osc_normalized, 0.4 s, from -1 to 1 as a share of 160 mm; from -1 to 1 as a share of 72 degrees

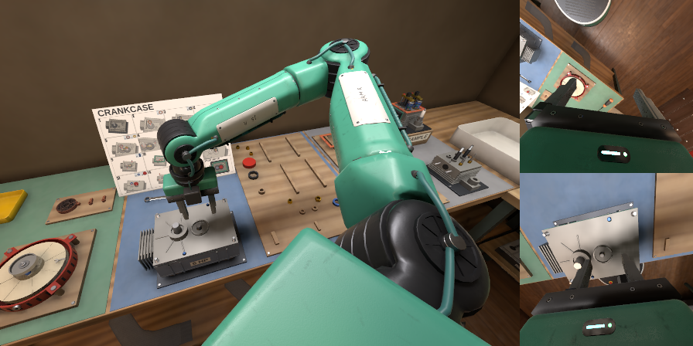R 458 -229 143, 0 -1 -100, -55 -84 0, 57. L 465 317 428, 0 0 -100, 0 100 0, 110. Base. Head -49 42. Camera 110 -62 598, 49 -56 -67, -75 -66 0

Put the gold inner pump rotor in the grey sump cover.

[-0.241, -0.511, -0.144, 0.004, -0.001, -0.017, -0.03, -0.001, -0.005, 0.001, 0.000, 0.000, 0.000, -1.00, 0.000, 0.000, 0.000, 0.000, 0.000]
